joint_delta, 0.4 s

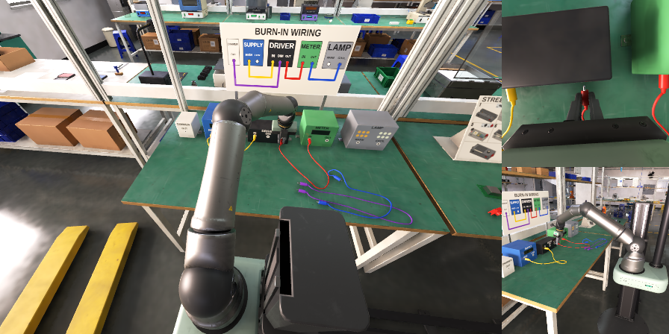R joints 88 55 -35 68 39 56 -37, -138 -674 53, 0 -21 -98, -100 0 0, 13. Torso joints 410. Base. Head -84 48. Camera -59 71 660, 7 -67 -74, -99 -10 0

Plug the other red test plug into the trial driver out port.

R511524501450498521518487 E501500
